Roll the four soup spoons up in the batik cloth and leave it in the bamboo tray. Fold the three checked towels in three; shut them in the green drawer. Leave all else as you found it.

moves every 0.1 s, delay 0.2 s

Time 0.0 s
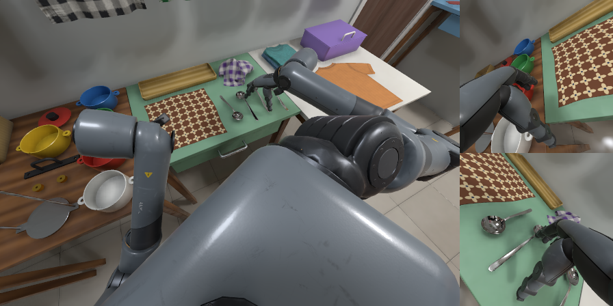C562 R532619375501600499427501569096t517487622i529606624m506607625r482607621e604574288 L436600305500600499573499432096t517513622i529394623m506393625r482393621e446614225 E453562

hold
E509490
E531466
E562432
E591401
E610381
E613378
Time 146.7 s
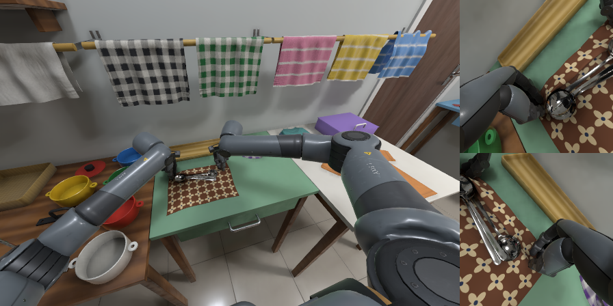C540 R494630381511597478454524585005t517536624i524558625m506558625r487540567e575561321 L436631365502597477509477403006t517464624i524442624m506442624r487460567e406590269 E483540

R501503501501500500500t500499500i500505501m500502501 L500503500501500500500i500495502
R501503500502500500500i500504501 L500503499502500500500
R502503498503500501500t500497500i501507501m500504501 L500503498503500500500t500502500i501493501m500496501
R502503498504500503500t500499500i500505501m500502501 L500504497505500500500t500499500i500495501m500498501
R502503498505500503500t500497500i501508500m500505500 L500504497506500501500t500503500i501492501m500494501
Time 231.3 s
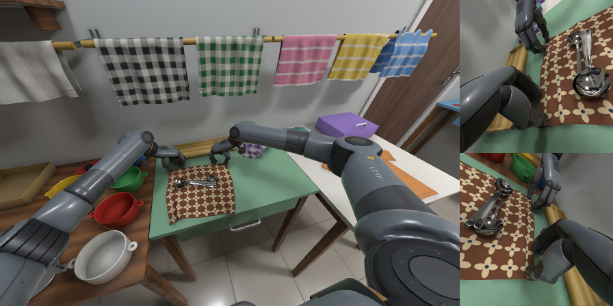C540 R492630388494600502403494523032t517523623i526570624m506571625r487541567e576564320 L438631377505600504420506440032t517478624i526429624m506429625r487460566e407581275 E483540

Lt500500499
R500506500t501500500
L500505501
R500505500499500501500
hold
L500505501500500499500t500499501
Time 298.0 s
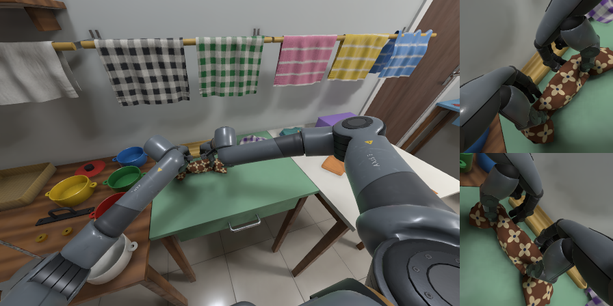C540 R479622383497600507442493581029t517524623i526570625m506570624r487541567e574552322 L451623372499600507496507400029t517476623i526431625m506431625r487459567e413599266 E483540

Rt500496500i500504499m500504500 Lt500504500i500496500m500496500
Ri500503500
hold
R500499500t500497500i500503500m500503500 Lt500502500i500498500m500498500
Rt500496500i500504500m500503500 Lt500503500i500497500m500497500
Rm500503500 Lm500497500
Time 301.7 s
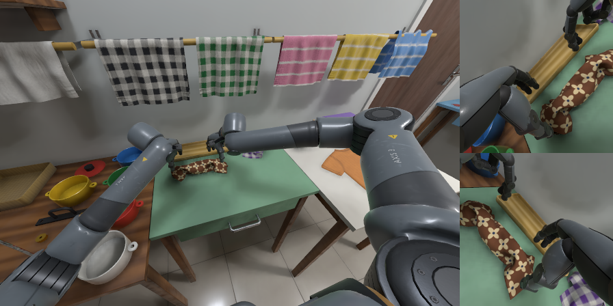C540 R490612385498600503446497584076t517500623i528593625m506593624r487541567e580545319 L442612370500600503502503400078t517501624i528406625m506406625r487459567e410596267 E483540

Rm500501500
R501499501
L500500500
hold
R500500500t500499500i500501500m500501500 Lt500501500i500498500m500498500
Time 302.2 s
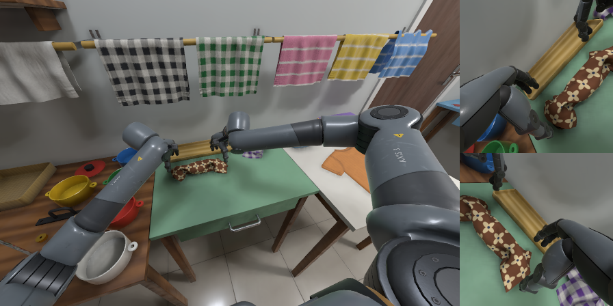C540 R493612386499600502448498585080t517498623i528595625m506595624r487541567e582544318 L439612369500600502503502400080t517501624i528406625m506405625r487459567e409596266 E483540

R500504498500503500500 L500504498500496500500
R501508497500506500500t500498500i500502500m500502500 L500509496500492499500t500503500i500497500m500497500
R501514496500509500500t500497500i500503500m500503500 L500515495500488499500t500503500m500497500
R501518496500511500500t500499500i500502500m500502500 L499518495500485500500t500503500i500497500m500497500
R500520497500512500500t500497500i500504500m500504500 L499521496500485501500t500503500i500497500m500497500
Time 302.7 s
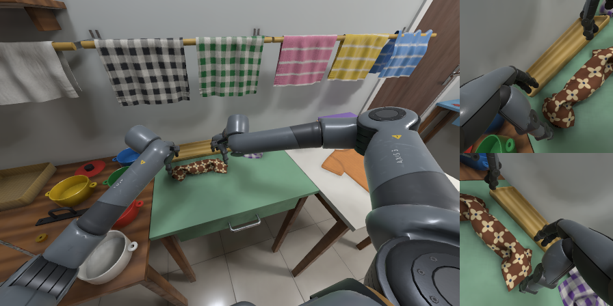C540 R493614385499600502453498588084t517496623i528596625m506596624r487541567e582545318 L439615368501600502511502401085t516504624i528402625m506403625r487459567e409597265 E483540

R500521498500511500500 L500522498500487500500
R500522499500506500500 L500523499500492500500
R500521499 L500521499
R500516500 L500516499
R500510500e497502502 L500510500
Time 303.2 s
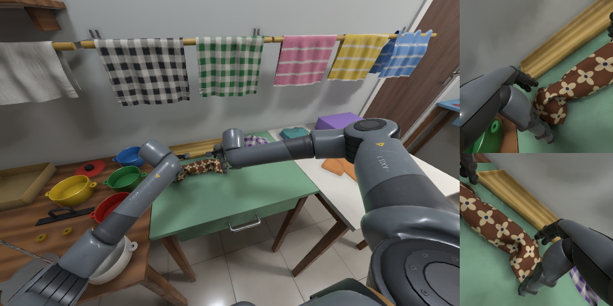C540 R493626384500600502468498595092t516493623i529601625m506601625r487541567e579552320 L439627367500600502532502405092t516507624i529399625m506399625r487459567e413603263 E483540

R500505500 L500504500e498499499
hold
hold
hold
Ri500499500m500499500
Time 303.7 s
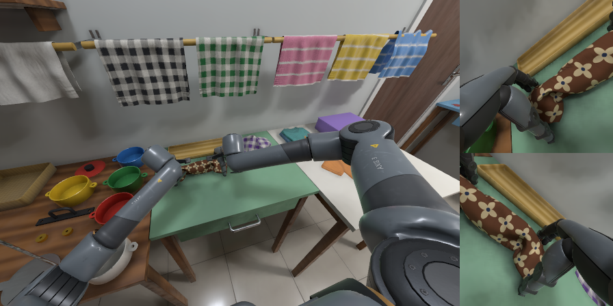C540 R493630384500600502468498595092t516493623i529601625m506601625r487541567e578553320 L439631367500600502532502405092t516507624i529399625m506399625r487459567e413604262 E483540

Rt500501500i500498500 Lt501498501i500499500
Lt501494501i500501500m500503500r500500499
Lt500499500m500501500r500501500
Lt500499500m500501500
Lt500494501i500501500m500504500r500500498
Lt500487502i500503500m500507500r500500497
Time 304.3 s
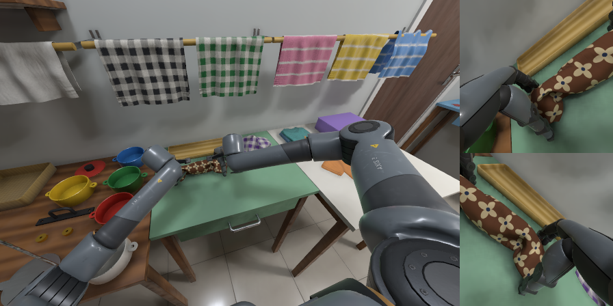C540 R493630384500600502468498595089t516494623i528599625m506600624r487541567e578554320 L439631367500600502532502405086t517505624i528403626m506401625r487460567e413604262 E483540

Lt500487502i500503500m500507500r500500497
Rt500501500i500499500m500499500 Lt500507499i501491498m500500499r500500502
Rt500503501 Lt500504499i501492498m500502500r500500501
Rt500509502i500496501m500496501r500500499 Lt500496500i500497499m500505500r500499498
Rt500515502i500493501m500493500r500500497 Lt500488500i500504500m500507500r500500497
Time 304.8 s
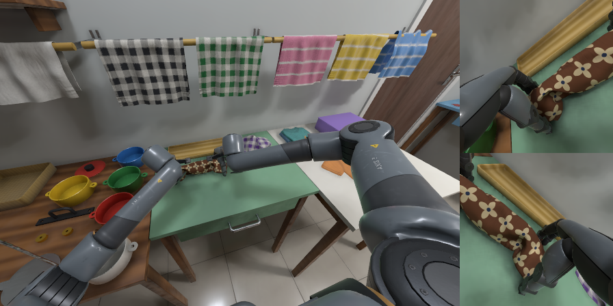C540 R493630384500600502468498595088t517494623i528598625m506600624r487541567e578554320 L439631367500600502532502405076t517498626i528405627m506407624r487460565e413604262 E483540

Rt501516501i500492501m500492500 Lt500490500i500505501m500505500r500500497
R500500499t501512500m500494500r500500497 Lt500508498i500498498m500495500r500500504
Rt500508499i500495500m500495500r500500497 L501500500i500497498
Rt500506499i500495500m500495500r500500497 Li500498498
Rt500502499i500496499r500500497 Lt500503500i500498500m500502500r500500501
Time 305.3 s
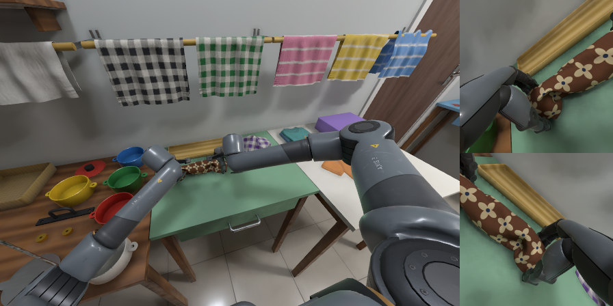C540 R493630384500600502468498595061t517513625i527590626m506591625r487541563e578554320 L439631367500600502532502405069t517494625i528406626m506410625r487460565e413604262 E483540

Rt500499499 Lt500495501i500502501m500506500r500500498
Rt500495499i500501499r500500501 L500500500t500499499i500504500m500502500r500501500
R499500500t500491500i500504500m500502500r500500505 Lt500500499i500503500r500500501
Rt500489500i500505500m500504500r500500506 Lt500500499i500502499r500500501
R500500500r500500505 Lt500498500m500504500
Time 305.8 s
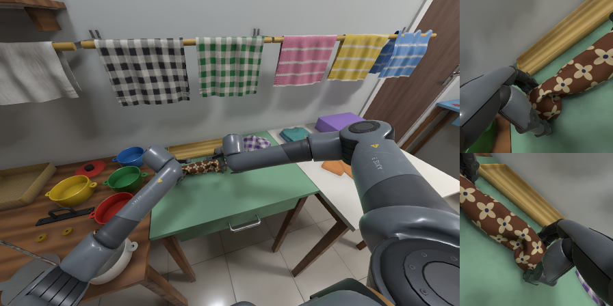C540 R493630384500600502468498595056t517513624i527586625m506586625r487541561e578554320 L439631367500600502532502405071t517497624i528408625m506411625r487460566e413604262 E483540

Lt500491501i500503501m500507500r500500497
Rt500501500i500498500m500498500 Lt500497500i500503500m500502500r500500499
Rt500504500i500499500m500498500 Lt500499500r500500501
Rt500509500i500497500m500496499r500500498 Lt500495500i500505500m500502500r500499500
Rt500501500i500499500m500499500r500499500 Lt500488499i499507500m500507499r500500497
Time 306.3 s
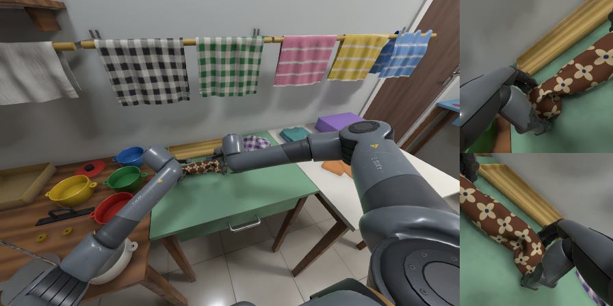C540 R493630384500600502468498595067t517505624i527589625m506589625r487541567e578554320 L439631367500600502532502405063t517492624i527411625m506414625r487460565e413604262 E483540

Rt500505500i500496500m500496500r500500499 Lt500499500i500503500m500502500r500500501
Rt500511499i499492500m500492500r500500497 Lt500499500i500502500m500503500r500500502
R499500500t500515499i499491500m500491499 Lt500494500i500505500m500505500r500500499
Rt501514498i499491499m500491499r500500497 L501500500t501487498i499508499m500508499
Ri499492499m500492499r500500497 Lt501487498i499507499m500507499r500500497
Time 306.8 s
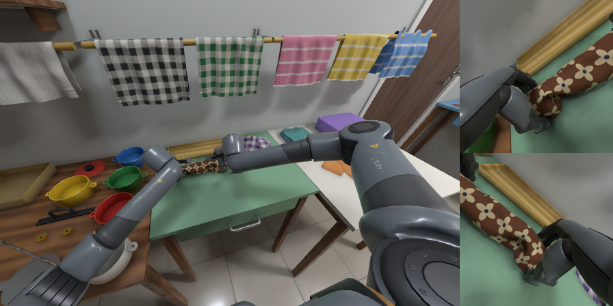C540 R493630384500600502468498595049t517517623i527582625m506582624r487541564e578554320 L439631367500600502532502405053t517488624i527417625m506419624r487460566e413604262 E483540

R500500499 Lt501493499i500505500r500500498
Rt500498500i500499500m500499500r500500501 Lt500499500i500502500m500501500r500500499
Rt499492501i500503500m500504501r500500504 Lt500505501i500501500m500497501r500500502
R500500500t499489501i500505500m500506501r500500506 L500500500t500507501i500499500m500495501r500500504
Rr500500504 Lt500507501
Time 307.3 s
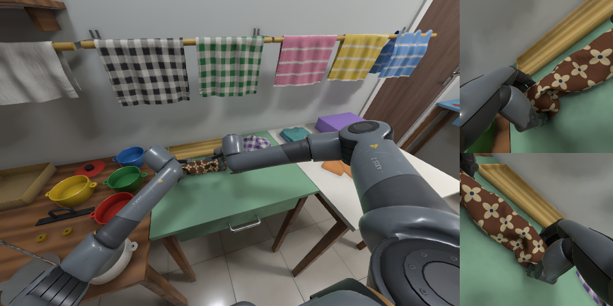C540 R493630384500600502468498595032t518525622i526574624m506573623r487540562e578554320 L439631367500600502532502405038t517478623i526422625m506426624r487460563e413604262 E483540

Rt500495501 Lt500505500
Rt500499501i500499501m500500501 Lt500501500i500501500m500500501
Lt500499500m500501500
Rt500501500i500499500 Lt500498500m500501500
hold
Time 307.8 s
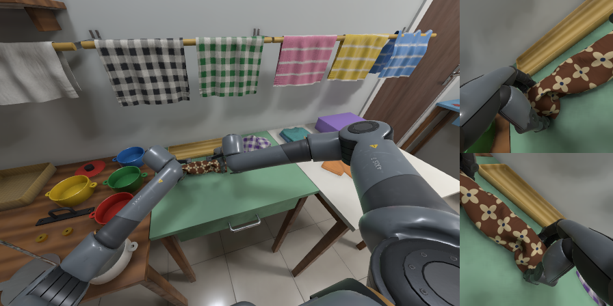C540 R493630384500600502468498595046t517515624i526578625m506578625r487540567e578554320 L439631367500600502532502405048t517486624i526422625m506422625r487460566e413604262 E483540

hold
hold
Rm500499500
hold
hold
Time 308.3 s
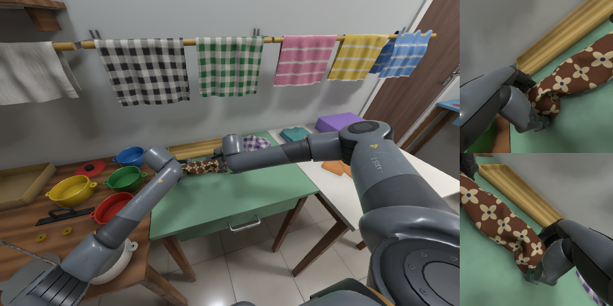C540 R493630384500600502468498595045t517516624i526578624m506578625r487540567e578554320 L439631367500600502532502405046t517485624i526422625m506423625r487460566e413604262 E483540

hold
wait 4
Rm500500499
Rt500502500i500498500m500499500 Lt500498500i500502500m500501500
Rt500505500m500497500 Lt500494499i500503500m500503499
Rt500510499i500496500m500495500r500500497 Lt501488498i500506499m500506498r500500497
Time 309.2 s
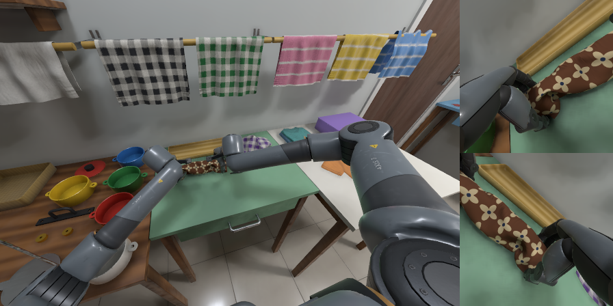C540 R493630384500600502468498595044t517516624i526578624m506577624r487540567e578554320 L439631367500600502532502405046t517485624i526422625m506423625r487460566e413604262 E483540

Rt501513498i500494500m500493499 Lt501485497i499507499m500507498
Rt501512497i499493499m500494498r500500497 Lt501487498i499508499m500506499r500500497
Rt501510498i499493499m500494499r500500497 Lt501489498i499508499m500505500r500500497
Rt500508499i500494499m500495499r500500497 Lt501491499i499508499m500505500r500500497
Rt500507499i500495499m500495499r500500497 Lt501492499i499507499m500505500r500500497
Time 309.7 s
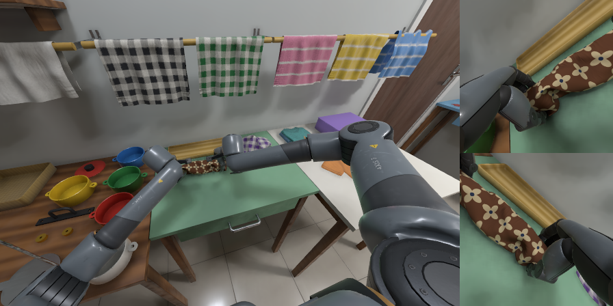C540 R493630384500600502468498595026t517528622i526571624m506570623r487540564e578554320 L439631367500600502532502405027t517473622i526427624m506430623r487459563e413604262 E483540

Rt500506498i500495499m500495499r500500497 Lt501492498i499507499m500505499r500500497
Rt501505499i500495500m500495500 Lt501493498i499506499m500504499
Rt501504499r500501498 Lt500494499i500505500m500504500r500499498
Rt500504500i500496500m500497500r500501498 Li500504499m500503500r500499498
Rt500505499i500496499m500497499 Lt500497500i500504500m500503500
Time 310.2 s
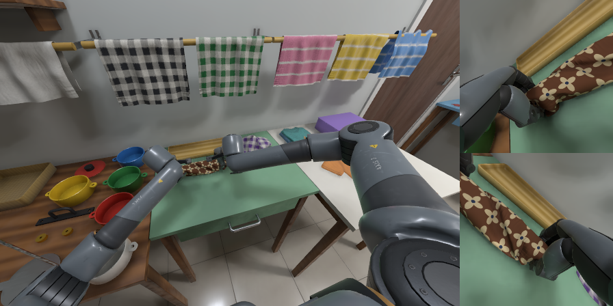C540 R493630384500600502468498595008t518538620i525563623m506562622r487540559e578554320 L439631367500600502532502405008t518462620i525436623m506438622r487459559e413604262 E483540

Ri500496499m500496499r500501499 Lt500497499i500504499m500504499r500499499
Rt501504499i500496499 Lt500497499
Rt501504499m500497500r500501499 L500500500t500496499i500503499m500503500
Rt501505499 Lr500499500
Ri500496499m500497499 Li500504500m500502500
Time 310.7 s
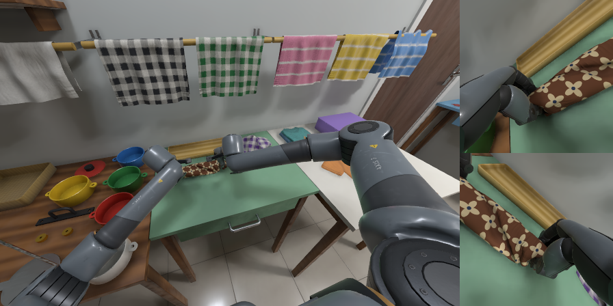C540 R493630384500600502468498595001t518541620i525560623m506558622r487542557e578554320 L439631367500600502532502405000t518457620i525442623m506443622r487458557e413604262 E483540

Rt501506498i500495499m500496499 Lt500496499
Li500505499m500502499
Lt501495499m500503500
Rt501507498i500494499
Lt501494498i500505498m500503499
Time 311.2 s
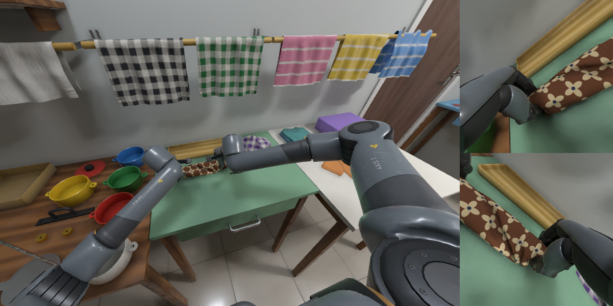C540 R493630384500600502468498595000t518541621i525559624m506557623r486543556e578554320 L439631367500600502532502405000t518457620i524442624m506445622r486457557e413604262 E483540

Rm500496499 Li500506499
Rt501508497i500494498 Lm500503499
Rt501509497m500495498
Lt501493498i499506498m500503499
Ri499494498 Lm500503499
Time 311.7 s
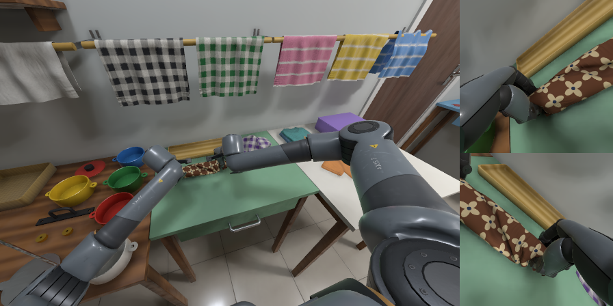C540 R493630384500600502468498595000t518541621i525559624m506556623r486543556e578554320 L439631367500600502532502405000t518457621i524443624m506446623r486457557e413604262 E483540

Li499507498
Lt501492497m500504498
Rt501513495i499491497m500493497 Lt501487495i499510496m500506497
R500499500t502518492i499489496m500491496 L500498500t502482492i499512495m500509496
R500498501i499488496 L500497500
R500496502t502519492 L500495501i499513495
R500495502m500491496 L500493501t502482492
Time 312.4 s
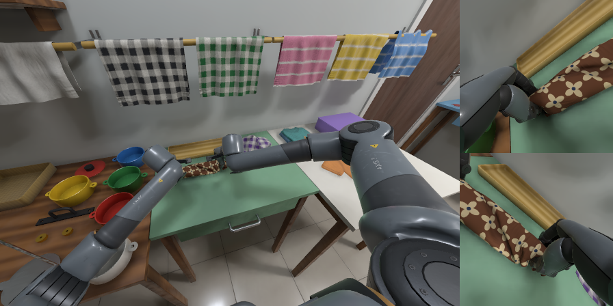C540 R493630384500600502468498595000t517541621i525559624m506555623r486543556e578554320 L439631367500600502532502405000t518456621i524443624m506447623r486457557e413604262 E483540

R500494502i499487495 L500493500
R500494502t502519492m500490495 L499494500
R500494502 L499493500
R500494502t502520491 L500493500
R500494502 L500494501
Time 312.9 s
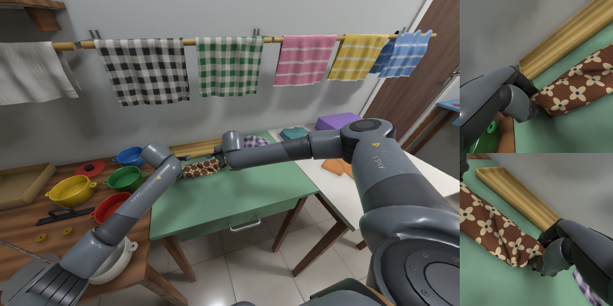C540 R493627385499600502468498595000t517541622i525558624m506555624r486543556e578553320 L439628367500600502532502405000t518456621i524443625m506448623r486457557e413603263 E483540

R500495502 L500495501
R500496501 L500496500
L500497500
hold
R500499500
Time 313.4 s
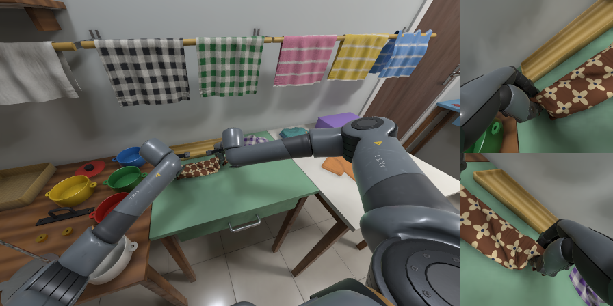C540 R493625386499600502468498595000t517542622i525558624m506555624r486543556e578551320 L439625368500600502532502405000t518456621i524443625m506448623r486457557e413602264 E483540

hold
hold
R500499500 L499498500
R500497501 L499496500
R500495502 L499495500
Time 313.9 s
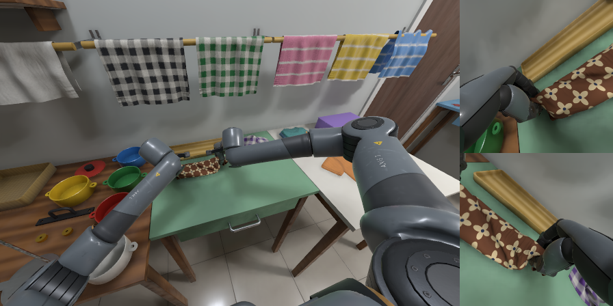C540 R493625386499600502468498595000t517542622i525558624m506555624r486543556e578551320 L439625368500600502532502405000t518456621i524443625m506448623r486457557e413602264 E483540

R500494502 L500494501
R500494502 L499493501
R500494502 L499493501
R500494502 L499493501
R500494502 L499493501
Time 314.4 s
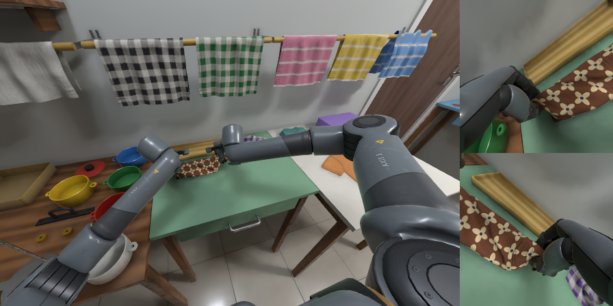C540 R493622387499600502468498595000t517542622i525558624m506555624r486543556e578550320 L438622368500600502532502405000t518456621i524443625m506448623r486457557e413601265 E483540

R501495502 L499493501
R501495502 L499494501
R500496501 L500495501
R500497501 L500497500
R500498500
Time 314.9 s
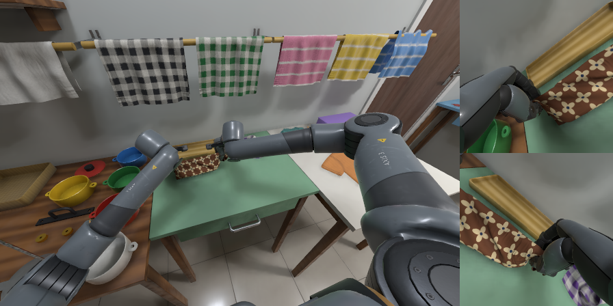C540 R493619388499600502468498595000t517542622i525558624m506555624r486543556e578549320 L438618369500600502532502405000t518456621i524443625m506448623r486457557e413600266 E483540

hold
hold
hold
hold
R500499500 L500498500
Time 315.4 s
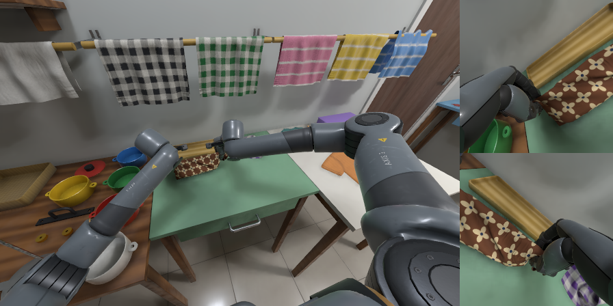C540 R493619388499600502468498595000t517542622i525558624m506555624r486543556e578549320 L438618369500600502532502405000t518456621i524443625m506448623r486457557e413599266 E483540

R500498501 L499496500
R500497501 L499495501
R500497501 L499494501
R501496501 L499493501
R501496501 L499493500
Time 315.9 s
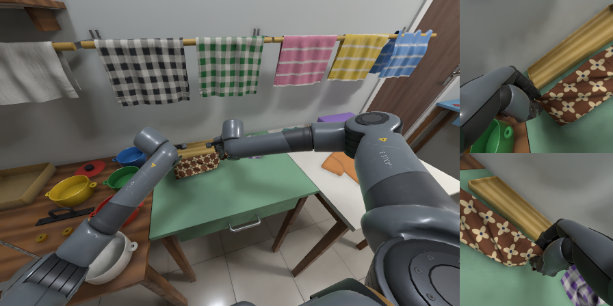C540 R493618388499600502468498595000t517542622i525558624m506555624r486543556e578549320 L437616369500600502532502405000t518456621i524443625m506448623r486457557e413599267 E483540

R500497501 L499495500
L499497500
R500499500 L500498500
L500499500
hold
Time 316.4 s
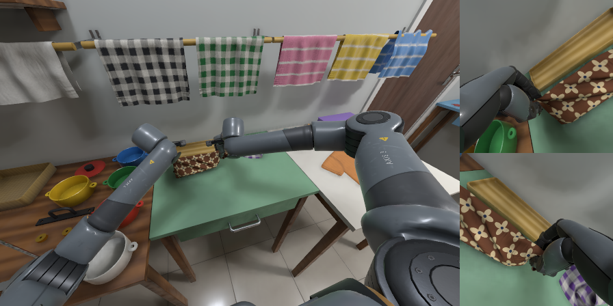C540 R493617389499600502468498595000t517542622i525558624m506555624r486543556e578548320 L437614369500600502532502405000t518456621i524443625m506448623r486457557e413598267 E483540

hold
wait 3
R500501501 L499501503
R499503502500499500500 L498502506
R498506503500497500500 L498504510
R498507504500497500500 L498507512
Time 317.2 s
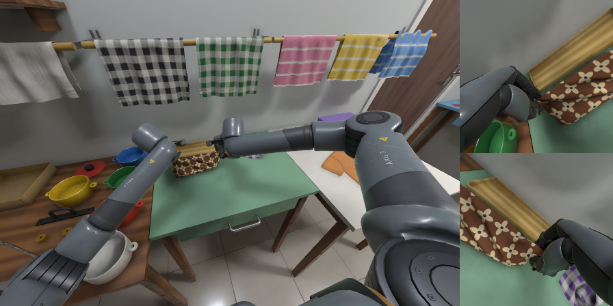C540 R493617389499600502468498595000t517542622i525558624m506555624r486543556e578548320 L437614371500600502532502405000t518456621i524443625m506448623r486457557e413598268 E483540

R498509503500496500500 L498509512
R498509502500496501500 L498510511
R499510501500495501500 L499512509
R499510500500494500500 L500513508
R500510499500494500500 L500514506
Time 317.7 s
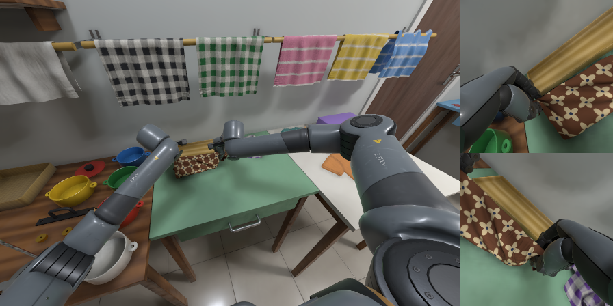C540 R492622391499600502461498592000t517542622i525558624m506555624r486543556e577550321 L435619376500600501532501405000t518456621i524443625m506448623r486457557e415596270 E483540

R500510499500494500500 L500514504
R499510499500494500500 L500514502
R499509499500494501500 L501513500
R500506499500496500500 L501510499
R500504499500498500500 L501506499
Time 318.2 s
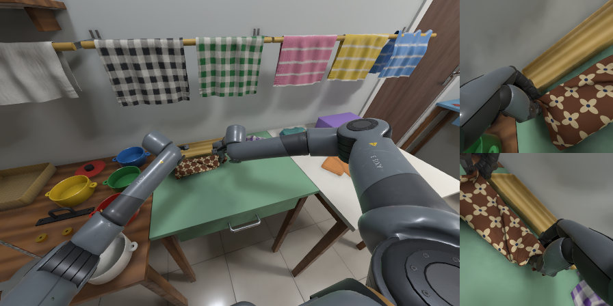C540 R492627391499600502451498587000t517542622i525558624m506555624r486543556e577553321 L436626379500600502532502405000t517456621i524443625m506448623r486457557e417597271 E483540

Lt502482492
R500501499 L500501499
hold
hold
hold
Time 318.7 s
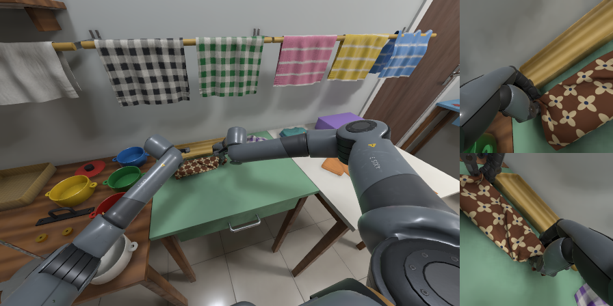C540 R492629390499600501448498586000t517542622i525558624m506555624r486543556e577554321 L436629379500600502532502405000t518456621i524443625m506447623r486457557e417598270 E483540

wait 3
R500500500500499500500
hold
hold
L499499500
L499498501t502487494i499510496m500505497r500501501
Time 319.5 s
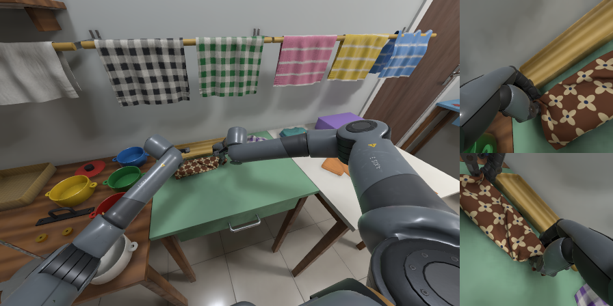C540 R492629390499600501448498585000t517542622i525558624m506555624r486543556e577554321 L436629379500600502532502405000t518456621i524443625m506447623r486457557e417598270 E483540

Lt500501500i500500499m500496500r500502505
Lt499514502i501493500m500488501r500502506
Lt499517502i501491500m500487501r500501505
Lt499515502r500501505
Lt500503501i500499500m500499501r500501504
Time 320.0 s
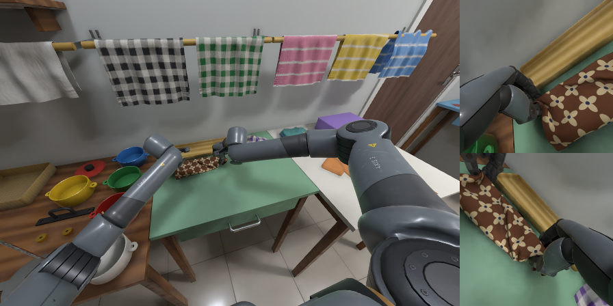C540 R492629390499600501448498585000t517542622i525558624m506555624r486543556e577554321 L436628379500600502532502405008t517463622i525439624m506440624r487459562e417598270 E483540

L499497499t500502500i500498500m500498500
L498494499t501500500i500500501m500500501
L497489500t500504500i500496500m500496500e494494502
L497484500t500501500i500499500m500499500
L499482499500502500500t500506500i501495500m500495500
